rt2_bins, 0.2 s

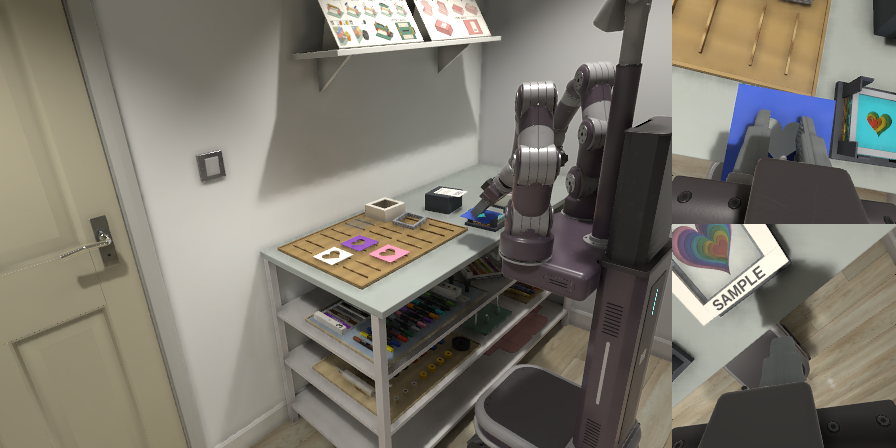R 270 -373 914, 9 -5 -99, -48 -88 -1, 0. L 319 2 910, 62 0 -78, 6 -100 5, 27. Base. Camera -433 1232 1445, 72 -58 -37, -65 -75 -8

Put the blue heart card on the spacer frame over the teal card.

0 128 128 128 128 128 128 255 128 128 128 128 128 128 178 129 121 128
